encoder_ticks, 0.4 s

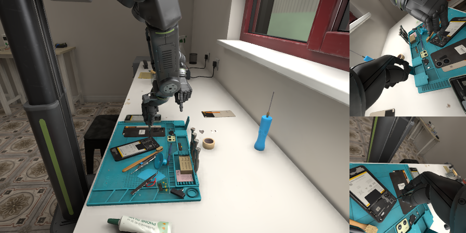R joints 61 50 -129 92 -55 25 71, 276 -227 831, 0 -5 -100, -40 92 -4, 2, tips 11 32 105, 20 47 106, 5 46 105, -9 35 52, -18 34 47. L joints 59 -2 -120 53 114 -18 -45, 421 -120 842, -6 0 -100, -13 99 1, 0, tips 28 -65 79, 24 -89 104, 5 -33 54, -8 -32 49, -18 -31 46. Torso joints 924. Base. Camera 189 -866 1180, 24 86 -45, 96 -26 2
2743,2617,581,3091,1418,2336,2861,2,11,32,105,20,47,106,5,46,105,-9,35,52,-18,34,47,2715,2022,677,2654,3342,1843,1541,0,28,-65,79,24,-89,104,5,-33,54,-8,-32,49,-18,-31,46,924,0,0,2048

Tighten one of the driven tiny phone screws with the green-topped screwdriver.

2760,2485,598,3034,1188,2635,2663,0,12,37,104,19,43,105,5,44,104,-9,35,51,-17,34,47,2715,2021,678,2653,3342,1843,1541,0,28,-65,79,24,-92,102,5,-33,54,-8,-32,49,-18,-31,46,924,0,0,2048
